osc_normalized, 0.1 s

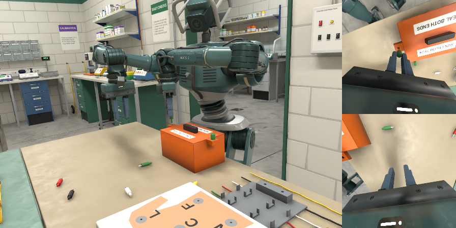R 475 -121 170, -1 -1 -100, 94 -35 -1, 26. L 330 -6 154, 1 1 -100, 77 63 2, 14. Base. Camera 1104 567 383, -78 -58 -24, -58 81 -7

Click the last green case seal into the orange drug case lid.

[0.000, 0.000, 0.000, 0.000, 0.000, 0.000, 0.52, -0.002, -0.004, -0.012, 0.000, 0.000, 0.000, 1.00, 0.000, 0.000, 0.000]
